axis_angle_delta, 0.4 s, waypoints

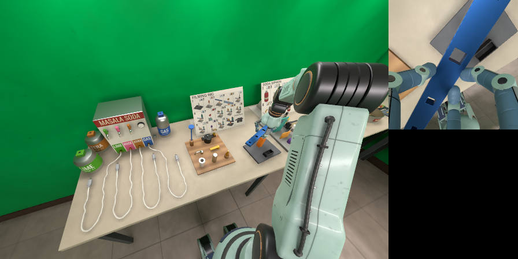R 402 -359 964, 2 -2 -100, -93 -37 -2, 30, tips 0 -34 147, 17 9 145, -14 9 145. Base. Head -19 46. Camera 49 184 1520, 66 -23 -72, -32 -95 0

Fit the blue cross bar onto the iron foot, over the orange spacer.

position: 0.0 -2.8 -3.4; rotation: -0.04 0.00 -1.00 15.8; gripper: 1.5; thumb: 0.0 1.2 -0.4; index: 0.0 -0.6 -0.1; middle: -0.1 -0.8 -0.2
base: 0.0 0.0 0.0
